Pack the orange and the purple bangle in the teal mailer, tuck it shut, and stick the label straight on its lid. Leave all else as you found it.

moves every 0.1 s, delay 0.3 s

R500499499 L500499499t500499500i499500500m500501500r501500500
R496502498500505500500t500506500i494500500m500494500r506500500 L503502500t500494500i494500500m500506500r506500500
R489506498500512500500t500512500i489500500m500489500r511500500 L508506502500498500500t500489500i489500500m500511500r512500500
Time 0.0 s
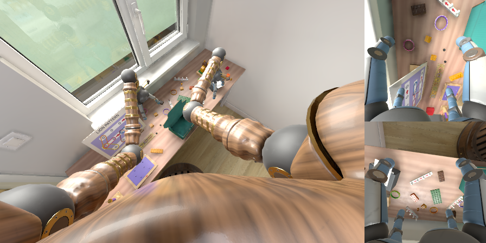C564 R555702424500600500402500479196t500390679i609500679m500609679r391500679e513638328 L427700380500600500598500521196t500610679i610500679m500390679r390500679e436662280

R485509499500516500500t500511500i489500500m500489500r511500500 L513510505500497500500t500489500i489500500m500511500r511500500
R484510499500517500500t500508500i489500500m500489500r511500500 L515512507501497500500t500492500i489500500m500511500r511500500
R483511498500518500500t500505500i489500500m500489500r511500500 L517514507500497500500t500494500i489500500m500511500r511500500
R483511498501518500500t500505500i489500500m500489500r511500500e490495499 L520515508500496500500t500495500i489500500m500511500r511500500
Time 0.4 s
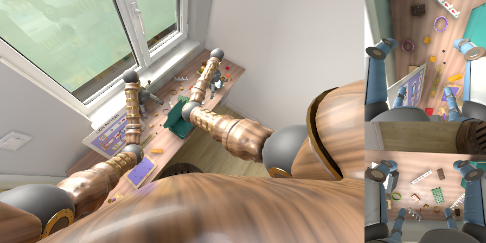C564 R551704424500600500400500494178t500402679i599500679m500599679r401500679e511638328 L431703381500600500597500524178t500599679i599500679m500401679r402500679e437662281

R484510498501518500500t500506500i489500500m500489500r511500500e490494500 L522516509501495500500t500494500i489500500m500511500r511500500
R484510498500518500500t500507500i489500500m500489500r511500500e492494501 L522517509501495500500t500493500i489500500m500511500r511500500
R484511498500518500500t500508500i489500500m500489500r511500500 L523518509501496500500t500492500i489500500m500511500r511500500
R484511499500517500500t500509500i489500500m500489500r511500500 L523518509501496500500t500491500i489500500m500511500r511500500
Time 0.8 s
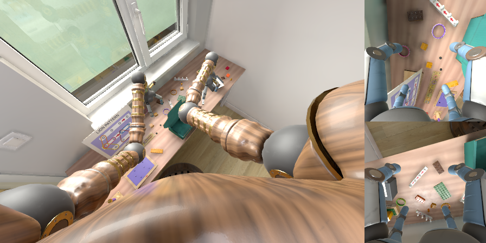C564 R543710424500600500402500522157t500409679i585500679m500585679r415500679e506636326 L439710385500600499595501530156t500591679i585500679m500415679r415500679e439661283

R484510498500517500500t500509500i489500500m500489500r511500500 L523518509501495499500t500491500i488500500m500512500r512500500
R483510498500518500500t500509500i488500500m500488500r512500500 L522517510501495499500t500491500i488500500m500512500r512500500
R482511498500518500500t500509500i488500500m500488500r512500500 L521517509501496500500t500491500i488500500m500512500r512500500
R481513498500518500500t500509500i488500500m500488500r512500500 L520516508501496500500t500491500i488500500m500512500r512500500
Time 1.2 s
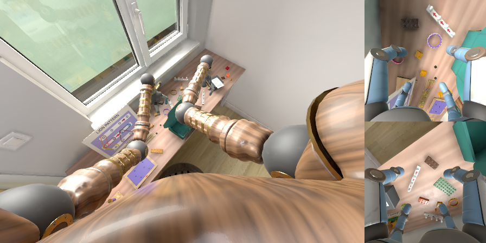C564 R537714424500600500411500545135t500419679i573500679m500573679r427500679e504635325 L448718389499600499593501536135t500581679i573500679m500427679r427500679e442660285

R476516498500515500500t500511500i488500500m500488500r512500500e494494502 L519514508501496500500t500489500i488500500m500512500r512500500
R469521498500511500500t500512500i494500500m500494500r506500500e494495501 L517512507501497500500t500488500i494500500m500506500r506500500
R469520498501507500500t500512500i495500500m500495500r505500500e497497501 L513511505501498499500t500488500i495500500m500505500r504500500
R475516498i498500499m500498499r502500499 L510508504501498499500t500496500
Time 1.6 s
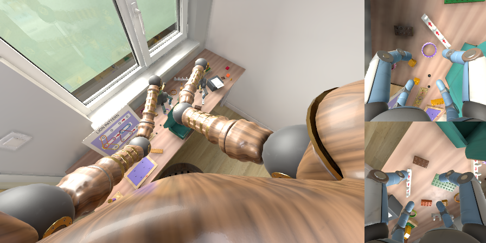C564 R527721424500600500428500570105t500432679i557500679m500557679r443500679e500634324 L459726394499600500590501543104t500567679i556500679m500444679r444500679e446656290

R484509498t500507498i487500497m500487497r513500497 L507504502t500493498i487500497m500513497r513500497
Rt500503500i499500500m500499500r501500500 Lt500496500i499500500m500501500r501500500
R500500498t500505499i495500499m500495499r505500499 Lt500496499i497500499m500503499r504500499
Rt500502500i505500501m500505501r495500501 Lt500498501i505500501m500495501r495500501
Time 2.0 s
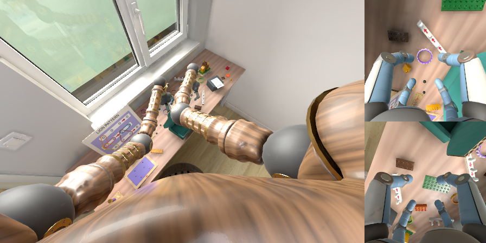C564 R516729423500600500433500574085t500445679i550500678m500550678r450500678e499633323 L464730396500600500589500546086t500557679i549500679m500451679r450500679e449655292

hold
Li504500501m500496501
R500498499
R500497499 L499499498i501500500m500499500
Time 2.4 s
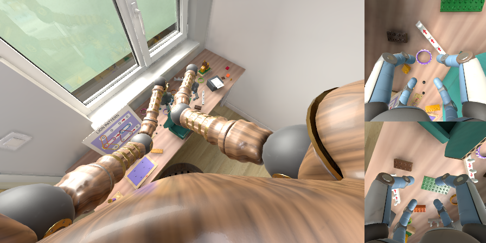C564 R516730423500600500433500574082t500449678i550500678m500550678r450500678e498634322 L464730396500600500589500546083t500552679i550500679m500450679r450500679e448655292

hold
R500498498 L500499498
hold
hold
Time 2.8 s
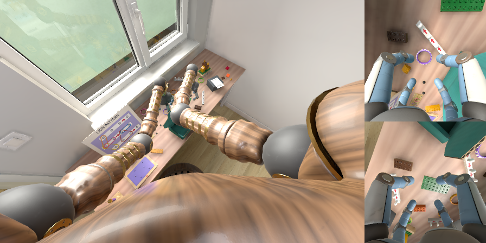C564 R516729423500600500433500574083t500449678i551500679m500551679r449500679e498634322 L463730396500600500589500546084t500552679i552500679m500448679r449500679e448655292

hold
Re509505503
Re515512501
Re518513500
Re519512501
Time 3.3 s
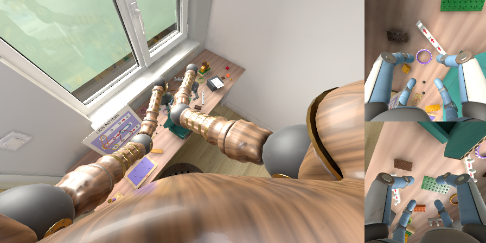C564 R516729423500600500433500574083t500449678i551500679m500551679r449500679e499635322 L463730396500600500589500546084t500552679i552500679m500448679r449500679e448655292

Re519512501
Re523515501
Re521511502
Re523511502
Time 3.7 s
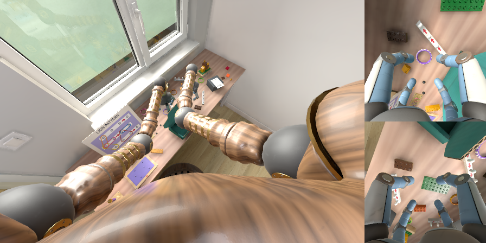C564 R516729423500600500433500574084t500449678i552500679m500552679r449500679e506641320 L463730396500600500589500546084t500552679i552500679m500448679r449500679e448655292

R500499499e530515502
Re523510503
R500499499500500501500e518506504
Re517505504
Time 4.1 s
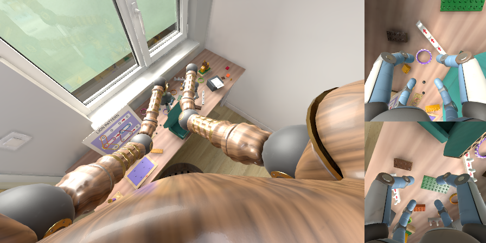C564 R516729423501600500433500574084t500449678i552500679m500552679r448500679e514646319 L464730396500600500589500546084t500552679i552500679m500448679r449500679e449655292

Re516504504
Re516503504
Re516502505
Re516501505
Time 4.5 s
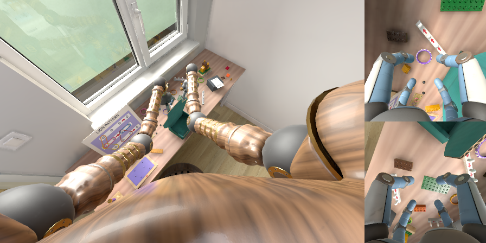C564 R516729423500600500433500574084t500449678i552500679m500552679r448500679e521649319 L463730396500600500589500546084t500552679i552500679m500448679r449500679e448655292

R501500498e515501505
Re515501506
Re513500506
hold
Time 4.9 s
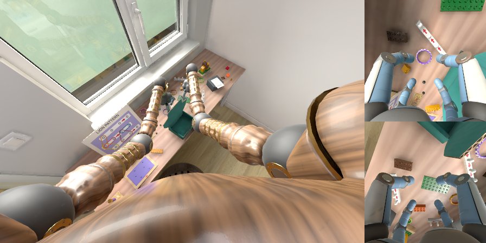C564 R516729423500600500433500574084t500449678i552500679m500552679r448500679e528651319 L463730396500600500589500546084t500552679i552500679m500448679r449500679e448655292

hold
hold
B500498501
B500493506
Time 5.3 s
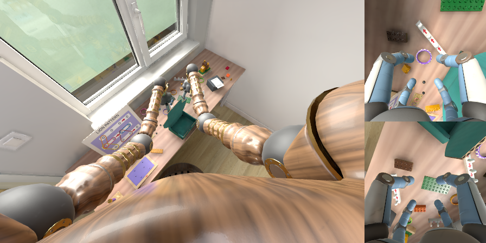C564 R516729423500600500433500574084t500449678i552500679m500552679r448500679e531652319 L463730396500600500589500546084t500552679i552500679m500448679r449500679e448655292

B501486513
B502478519
B502471524
B502465530
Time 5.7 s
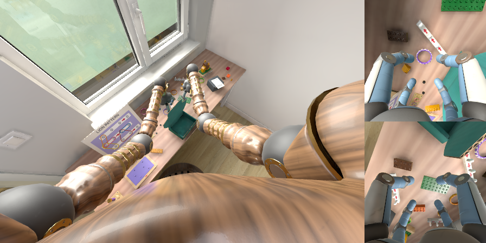C564 R517729423500600500433500574084t500449678i552500679m500552679r448500679e532652320 L464730396500600500589500546084t500552679i552500679m500448679r449500679e449655292

B503459536
B504454540
B504449544
B504445548
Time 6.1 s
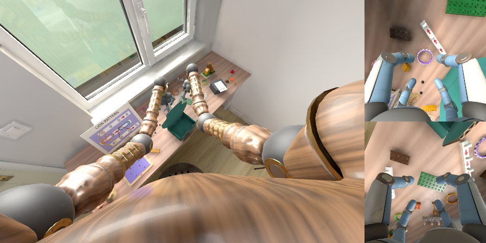C564 R516729423500600500433500574084t500449678i552500679m500552679r448500679e531652320 L464730396500600500589500546084t500552679i552500679m500448679r449500679e449655292

B505442551
B506439553
R500499499 B506438554
B506437555
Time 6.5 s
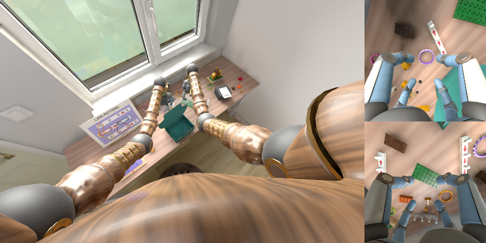C564 R516729424500600500433500574084t500449678i552500679m500552679r448500679e531652320 L463730396500600500589500546084t500552679i552500679m500448679r449500679e448655292

B506437554
B506439553
B505441552
B505444550
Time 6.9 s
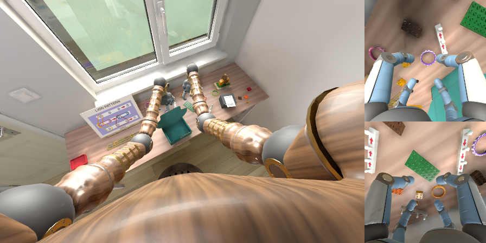C564 R516729424500600500433500574084t500449678i552500679m500552679r448500679e531652320 L463730396500600500589500546084t500552679i552500679m500448679r449500679e448655292

B504447546
B504452542
B503457538
B503462533
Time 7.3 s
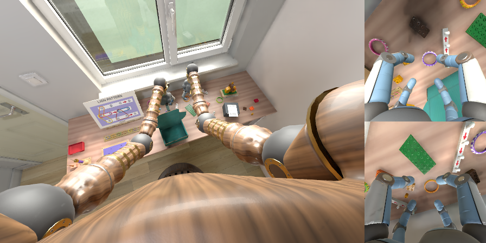C564 R516729423500600500433500574084t500449678i552500679m500552679r448500679e530652320 L463730396500600500589500546084t500552679i552500679m500448679r449500679e448655292

B502468527
B502475521
B501483515
B500490509
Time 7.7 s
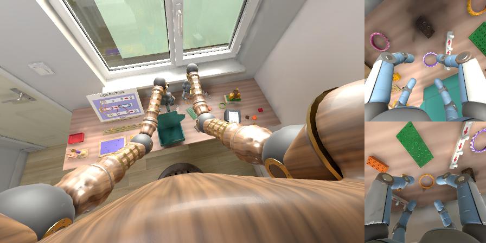C564 R516729423500600500433500574084t500449678i552500679m500552679r448500679e530652319 L463730396500600500589500546084t500552679i552500679m500448679r449500679e447655292

hold
hold
hold
hold
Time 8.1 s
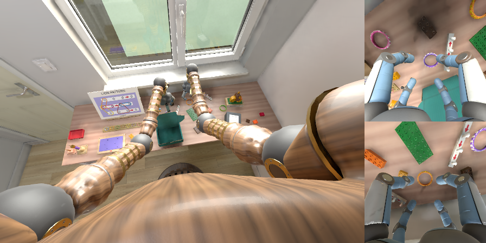C564 R515729423500600500433500574084t500449678i552500679m500552679r448500679e530652319 L463730396500600500589500546084t500552679i552500679m500448679r449500679e447655291

hold
R501510499500499500500i499500500m500499500r501500500 L504509496500499500500t500499500i499500500m500501500r501500500
R501522499t500501500i497500499m500497499r503500499 L507520492500497500500
R501530498500498500500t500504499i492500498m500492498r508500498 L510528489500496500500
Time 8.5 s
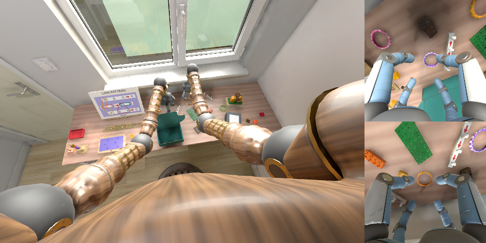C564 R516729423500600500433500574084t500449678i552500679m500552679r448500679e531652319 L463730396500600500589500546084t500552679i552500679m500448679r449500679e448655292

R500533499t500499500i500500501m500500501r500500501 L511530490500496500500t500499500
R500531498501498500500t500502500i497500500m500497500r503500500 L507529492500497500500i499500500m500501500
R500525499t500500501i500500501m500500501r500500501 L503525496501498500500t500497500i497500500m500503500r502500500
R500521499t500503500i496500500m500496500r504500500 L501521498t500494500i495500500m500505500r505500500
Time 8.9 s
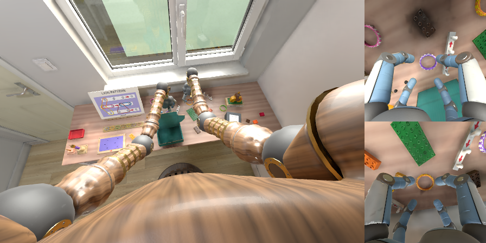C564 R516742423500600499431501572077t500450678i547500678m500547678r453500678e532650322 L467742393500600499586500550082t500551679i551500679m500449679r450500679e450656291

R500517498t500504501i496500501m500496501r504500501 L500517498t500494500i495500500m500505500
R499509498i496500500m500496500r504500500 L499510498t500494500i495500500m500505500r505500500
R499501499t500504500i495500500m500495500r505500500 Lt500494500i495500500m500505500r505500500
Rt500506500i495500500m500495500r505500500 Lt500494500i495500500m500505500r505500500
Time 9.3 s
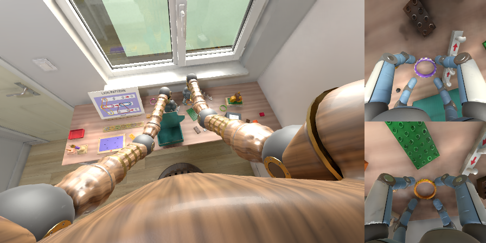C564 R517753423500600500430500571073t500453679i545500679m500545679r455500679e532648325 L468752392500600500586500552072t500545679i546500679m500454679r453500679e450655292

Ri495500500m500495500r505500500 L500499499t500494500i495500500m500505500r505500500
Rt500505500i495500500m500495500r501500500 Lt500499500i495500500m500501500r505500500
Rt500501499i498500499m500498499r502500499 Lt500498499i499500500m500502499r501500500
R500499498t500504498i494500497m500494497r507500497 L499498499t500495498i495500498m500507498r505500498
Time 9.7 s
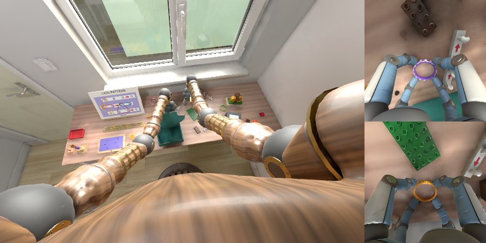C564 R516753424500600500430500571062t500459679i541500679m500540679r459500679e532648325 L468753392500600500586500552062t500539680i541500679m500457679r458500679e450655292

R500493498t500507497i489500496m500489496r512500496 L499488499t500491497i490500496m500512496r510500496
R500484499t500509497i488500496m500488496r513500496 L500475498500501500500t500490496i488500495m500514495r513500495
R501477498500502500500m500488496 L500463498501505501500
R502473497500504500500 L500458497502509502500
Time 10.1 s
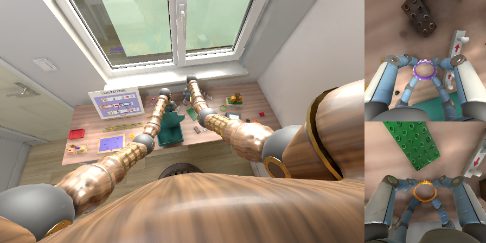C564 R517752423500600500430500571060t500460679i540500678m500539678r460500679e532649324 L468751392500600500586500552061t500538679i540500679m500458679r459500679e450655291

R503471497500507500500 L500459496503513503500
R504471497500509500500 L500462497503516503500
R505474496499511500500 L500464497503517504500
R506477496499513500500 L500464497503518504500
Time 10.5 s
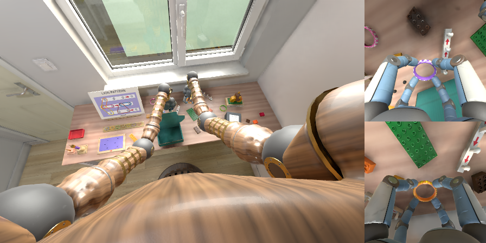C564 R517743423500600501433499574059t500460678i539500678m500539679r461500679e532651321 L468736391498600503590500543060t500538679i539500678m500458679r460500679e450658287

R506478496500514500500 L499465496503518504500
R506478495500514500500 L499465496503517504500
R507478495499513500500 L499464495503517504500
R506478496499513500500 L499464493503517504500
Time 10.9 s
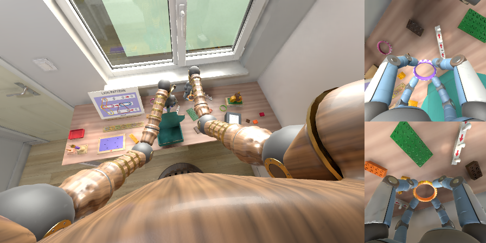C564 R520730421500600501450499587059t500460678i539500678m500539679r461500679e532654317 L468719390494599511599504515060t500538679i539500678m500458679r460500679e448661281

R506478496500514499500 L499466491503517504500
R506478496500514499500 L499466491503517504500
R506478496500513500500 L498466490503517504500
R506478495500513500500 L498466489503517504500
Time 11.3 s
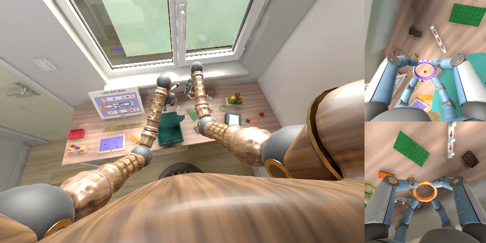C564 R523721420500600500470500595059t500460678i539500678m500539679r461500679e532655315 L468703388492598518599510489060t500538679i539500678m500458679r460500679e446663278

R506479495499513500500e494497502 L499467488503517504500
R506480496499513500500 L498467489504516504500
R505481496500511500500 L498471490503514503500
R504484497500509500500 L499477491502512502500
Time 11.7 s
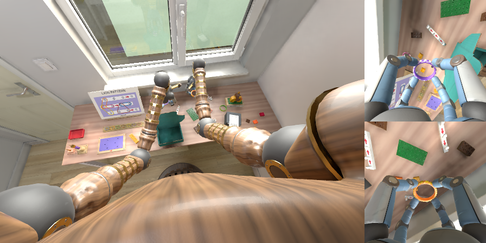C564 R526712419500600500490500599059t500460678i539500678m500539679r461500679e531655314 L467688384492596526592517464060t500538679i539500678m500458679r460500679e445664275

R502491498500506499500 L499487495
L499496498500502501500
R500499499
hold
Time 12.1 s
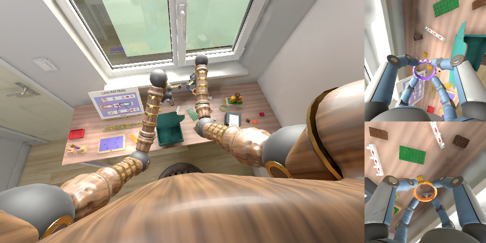C564 R528705418500600501504499600059t500460678i539500678m500539679r461500679e530655315 L467678381494595531584522450060t500538679i539500678m500458679r460500679e444665274

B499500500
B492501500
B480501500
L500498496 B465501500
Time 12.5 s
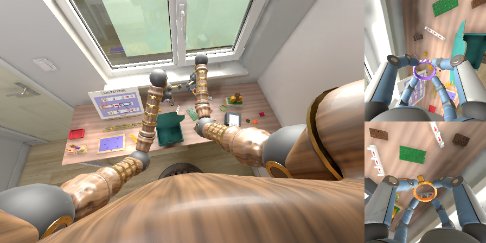C564 R528705418500600500504500600059t500460678i539500678m500539679r461500679e530655314 L467678381493595530583522449060t500538679i539500678m500458679r460500679e444665273

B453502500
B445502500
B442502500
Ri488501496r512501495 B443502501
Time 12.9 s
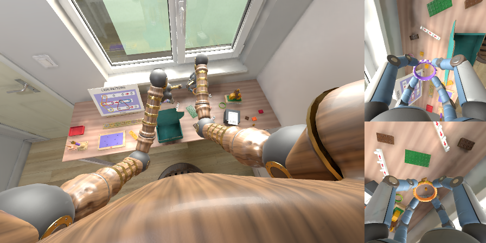C565 R528706416500600500504500600059t500460678i539500678m500539679r461500679e530655311 L467678379493595530583522449060t500538679i539500678m500458679r460500679e445665271

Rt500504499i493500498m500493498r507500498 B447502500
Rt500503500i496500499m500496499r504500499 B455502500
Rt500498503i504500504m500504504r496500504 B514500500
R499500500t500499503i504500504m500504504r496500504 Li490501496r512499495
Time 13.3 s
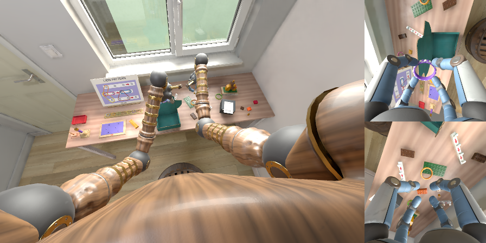C564 R528705418500600501504499600040t500468676i528500675m500527675r472500674e530655316 L467678382493595531583522449060t500538679i539500678m500458679r460500679e444665275

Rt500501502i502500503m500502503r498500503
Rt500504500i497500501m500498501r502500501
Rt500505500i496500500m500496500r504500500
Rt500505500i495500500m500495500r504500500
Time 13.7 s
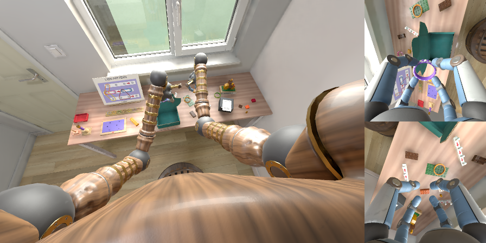C565 R528707419501600500504500600042t500468679i531500678m500530678r470500678e530654315 L466680383493595530583522449060t500538679i539500678m500458679r460499678e445664274

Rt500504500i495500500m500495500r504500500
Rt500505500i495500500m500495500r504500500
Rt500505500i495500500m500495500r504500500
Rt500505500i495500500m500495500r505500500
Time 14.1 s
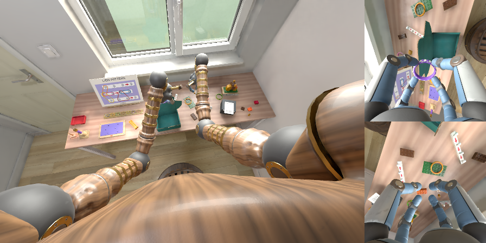C564 R528704416500600501504499600031t500474679i525500679m500525679r474500679e530656313 L467677379493595531583523449060t500538679i540500678m500458679r460499678e444665273

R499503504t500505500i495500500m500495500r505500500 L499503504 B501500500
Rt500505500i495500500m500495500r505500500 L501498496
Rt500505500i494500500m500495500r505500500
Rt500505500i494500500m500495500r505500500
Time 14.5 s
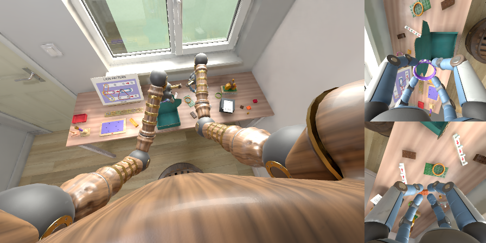C565 R528706417500600500504500600019t500481679i520500679m500519679r479500679e530654313 L467679381493595530583522449060t500538679i540500678m500458679r460499678e444664273

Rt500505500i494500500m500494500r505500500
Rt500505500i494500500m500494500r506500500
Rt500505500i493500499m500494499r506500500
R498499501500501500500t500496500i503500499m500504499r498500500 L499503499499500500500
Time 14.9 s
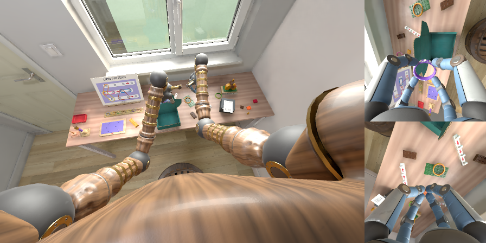C564 R528705417500600501504499600008t500486679i514500680m500514679r484500679e530655315 L467678380493595531583522449060t500538679i539500678m500458679r460499678e444665274

R492499503500504500500t500487501i510500498m500510499r492500499 L500511495497500499500
R485501506500507500500t500486500i515500498m500515499r486500499 L500521492493500498500
R480502509500509500500t500484499i518500500m500518500r482500500 L499532491489500497500
R479503511500510500500t500484498i519500500m500518500r481500500 L499540491487500497500
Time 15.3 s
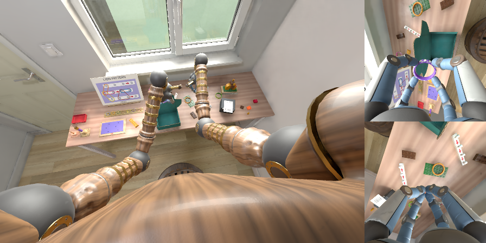C564 R527706418500600500507500600012t500483680i515500679m500515679r485500679e529654315 L467681380494596528583521449060t500538679i540500678m500458679r460499678e444665273

R478502512501510500500t500483499i519500500m500518500r481500500 L499542491487500497500
R480502510501510500500t500483500i519500500m500518500r482500500 L500537491488500497500
R483501508500508500500t500486500i515500500m500515500r485500500 L500528492491500497500
R488501505500506500500t500492500 L500518494495500498500
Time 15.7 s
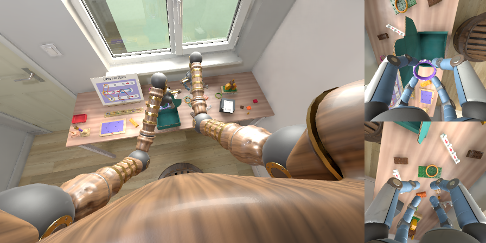C564 R518707423500600500521500598055t500462679i537500678m500536679r463500679e525650319 L467697376498599510584507446060t500538679i540500678m500458679r460499678e444664274

R494499502 L500508497498500499500
hold
hold
Lt500492497i489500496m499514495r511501496
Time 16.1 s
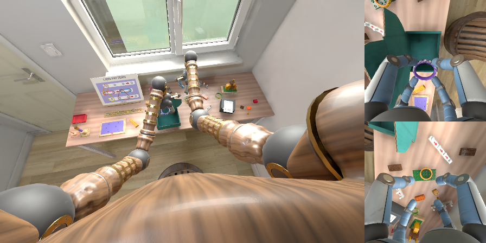C564 R513708426501600499531500595083t500449679i551500678m500551679r449500679e522647322 L468707373500600500584500446060t500538679i540500678m500458679r460499678e444664275

R500501499 L500500499
R500505499e499503503 L500505499e500504503
R500512499e499511503 L500513498e500512504
R500520499e500517503 L499520498e500518503
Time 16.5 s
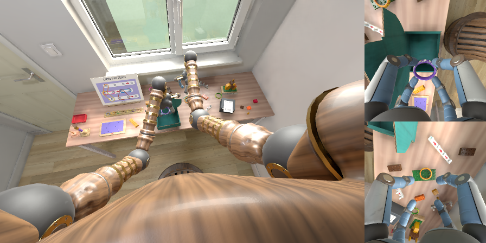C564 R512708426501600500530500595083t500448679i552500678m500551679r448500679e522647322 L468707373501600500584500446060t500538679i539500678m500458679r460500678e444664275

R500524499e500519503 L499524499e500520502
R500524499e500519503 L500524499e500520503
R499521498e500519503 L500521499e500520503
R500519498e500519503 L500519499e500519503
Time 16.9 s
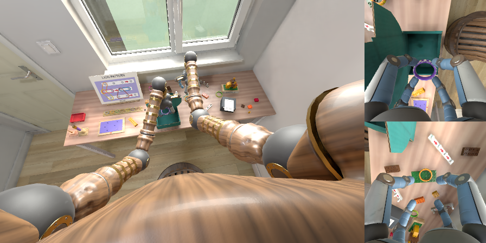C564 R513709427501600500530500595083t500448679i552500678m500551679r448500679e522647322 L467708373501600500584500446060t500538679i539500678m500459679r460500678e444664275

R500518498e500518503 L500518499e501519503
R500516499e499517503 L500516499e501518504
R500510499e499515504 L500510499e500516505
Lm500514495r512499496
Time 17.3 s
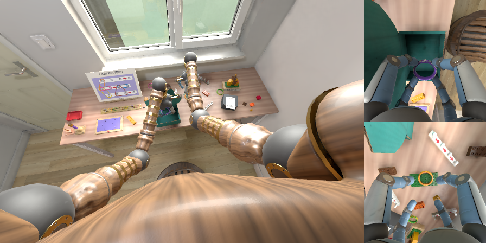C564 R513710426501600500530500595083t500448679i552500678m500551679r448500679e522646322 L468708373500600500584500446060t500538679i539500678m500459679r460500678e444663274

hold
hold
hold
hold
